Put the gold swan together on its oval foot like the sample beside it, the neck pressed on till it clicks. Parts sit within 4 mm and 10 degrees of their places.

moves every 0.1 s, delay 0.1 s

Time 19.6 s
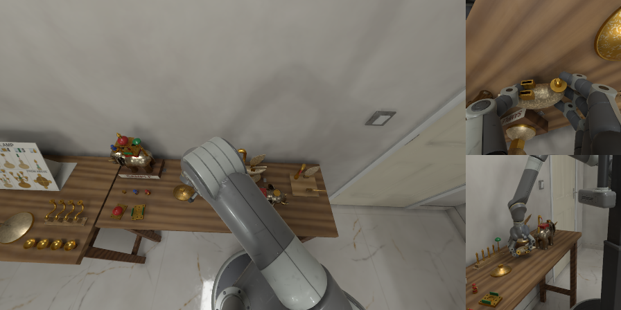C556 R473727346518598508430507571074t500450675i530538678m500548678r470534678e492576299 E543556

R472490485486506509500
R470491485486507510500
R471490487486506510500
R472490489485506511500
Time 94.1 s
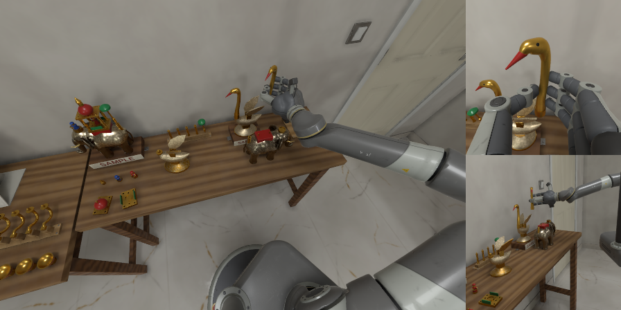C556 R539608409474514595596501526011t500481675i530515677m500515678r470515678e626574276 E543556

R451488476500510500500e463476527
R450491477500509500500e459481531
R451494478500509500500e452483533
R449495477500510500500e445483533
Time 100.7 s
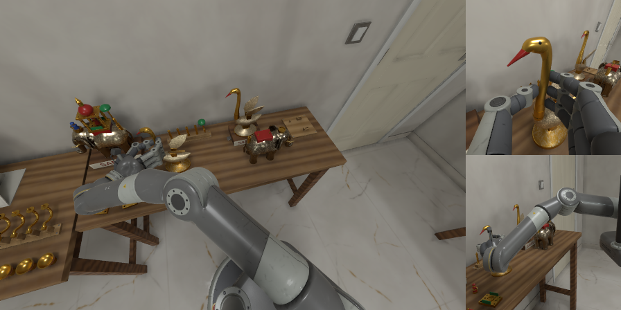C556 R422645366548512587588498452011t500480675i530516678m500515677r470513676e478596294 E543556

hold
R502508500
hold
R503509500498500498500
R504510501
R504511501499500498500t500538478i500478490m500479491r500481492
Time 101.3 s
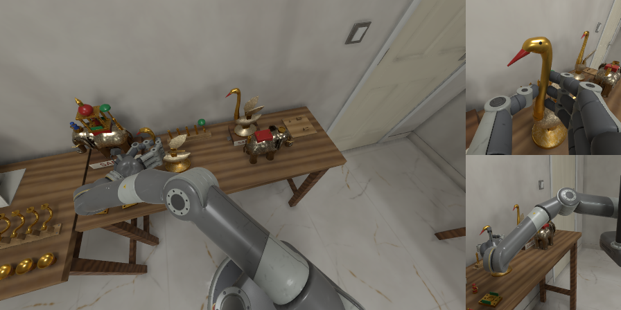C556 R422645366548512587588498452011t500480675i530516678m500515677r470513676e478596294 E543556

R505512501499500497500
R506513501498500497500
R506513501498500497500
R506514501498500497500e504507506
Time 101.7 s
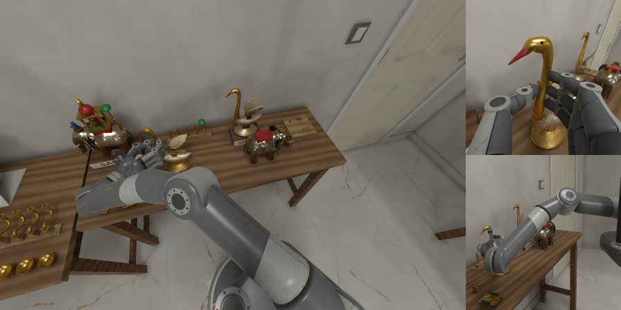C556 R422645366547510588588497453011t500480675i530517678m500515678r470512676e478596295 E543556

R507515501497500496500e504506506
R507516502497500496500
hold
R506516501
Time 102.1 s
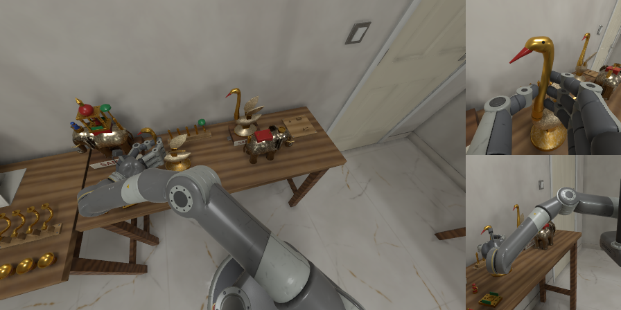C556 R422645366546509588589497454011t500480675i530517678m500514677r470512676e479596296 E543556

hold
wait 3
R506513501498501499500
R505510501498501500500
R504507501499501501500
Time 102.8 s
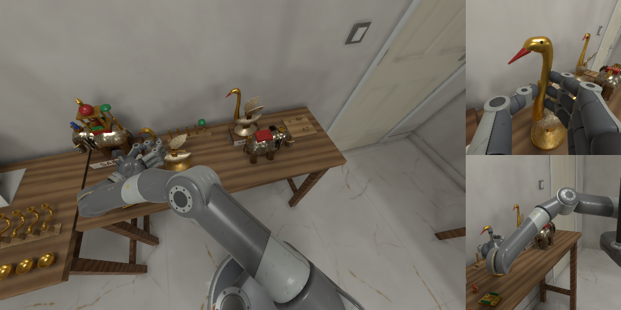C556 R422645366546509588589497454011t500480675i530516678m500514677r470512676e479596296 E543556

R503504500499501502500
R502501500499501502500
R500499500500501502500t500530485i500484493m500484493r500486494
R499499499501500502500t500511496i500494498m500494498r500495498
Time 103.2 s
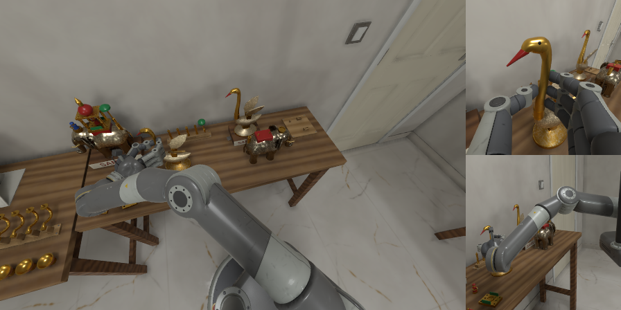C556 R422645365546512588589500454011t500480675i530516678m500514677r470513677e479594295 E543556

Rt500499500i500501500m500501500r500499500
Rt500498500i500503500m500502500r500501499
Rt500497500i500504500m500503500r500502499
hold
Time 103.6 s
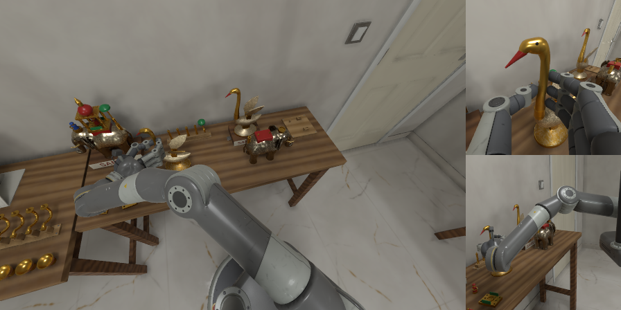C556 R422645365546512588589502454015t500477675i530517678m500516678r470515677e479594295 E543556

Rt500498500
Rt500499499
Ri500501500
R499500500t500501500i500503500m500503500r500504501
R498500499m500504500r500505501
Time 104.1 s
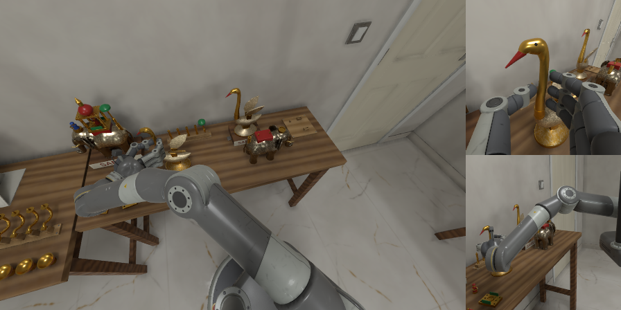C556 R422644365546512588589502454020t500475675i530520678m500518678r470517676e479594295 E543556

R498499497
R498498494t500500501r500503501
R495496488r500502501
R492494483
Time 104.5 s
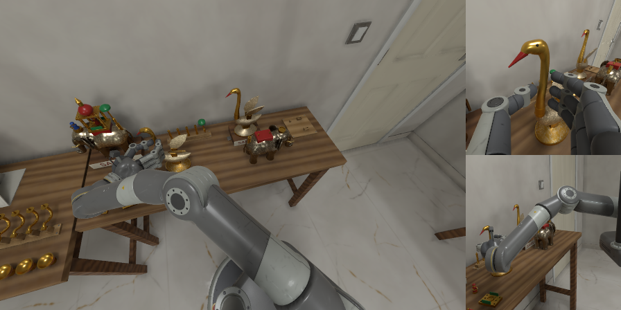C556 R421644363546512588589502454023t500476676i530522678m500522678r470521678e478594294 E543556

R489490479e492497489
R488487477t500496500i500504500m500504500r500505500
R489483478t500487500i500512500m500513500r500513500
R489478479t500479500i500520500m500521500r500521500
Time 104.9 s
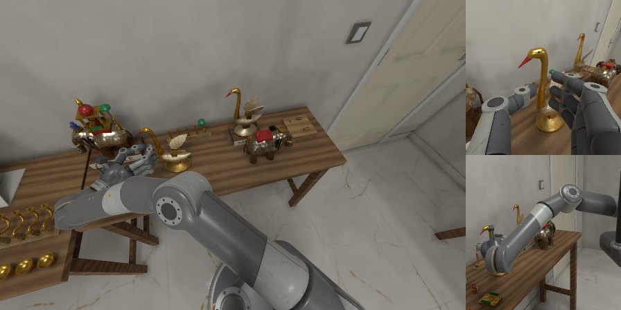C556 R416639354546512588589502454026t500474676i530524678m500524678r470524678e475592289 E543556

R491475482t500474500i500526500m500526500r500526500
R494476486t500476500i500523500m500523500r500523500e494485484
R496481490e495488487
R497488493
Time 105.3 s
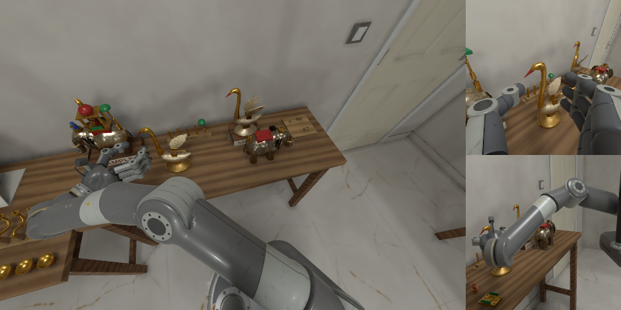C556 R412628347546512588589502454079t500448676i530551678m500551678r470551678e472585282 E543556

R499495497
R500498500
hold
hold
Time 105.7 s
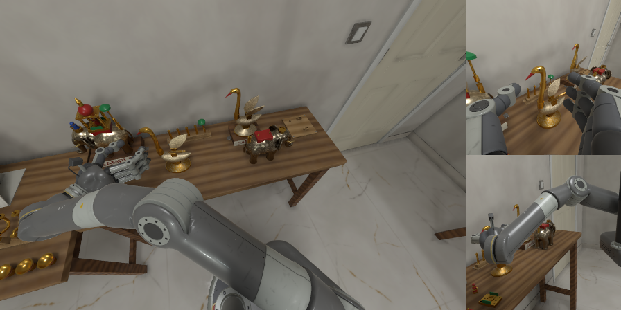C556 R411626345546512588589502454089t500443676i530555678m500555678r470555678e472583280 E543556

hold
hold
hold
hold
